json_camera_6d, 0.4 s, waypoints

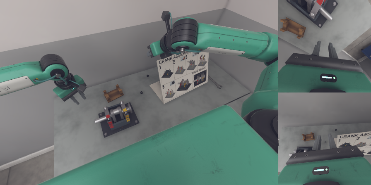R 61 -189 539, -36 -7 93, 86 -42 30, 25. L -291 35 562, 0 58 81, -62 64 -46, 28. Base. Head -22 54. Camera 682, 0 -59 -81
{"right": {"position": [0.061, -0.189, 0.539], "rotation": [-0.371, -0.905, -0.211, 0.858, -0.420, 0.296], "gripper": 0.025}, "left": {"position": [-0.291, 0.035, 0.562], "rotation": [0.784, 0.503, -0.364, -0.621, 0.636, -0.458], "gripper": 0.028}, "base": [0.000, 0.000, 0.000], "head": [-0.384, 0.942]}

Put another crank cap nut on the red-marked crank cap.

{"right": {"position": [0.064, -0.190, 0.541], "rotation": [-0.369, -0.905, -0.211, 0.858, -0.419, 0.298], "gripper": 0.025}, "left": {"position": [-0.288, 0.033, 0.563], "rotation": [0.784, 0.507, -0.359, -0.621, 0.633, -0.463], "gripper": 0.028}, "base": [0.005, -0.026, -0.182], "head": [-0.385, 0.942]}
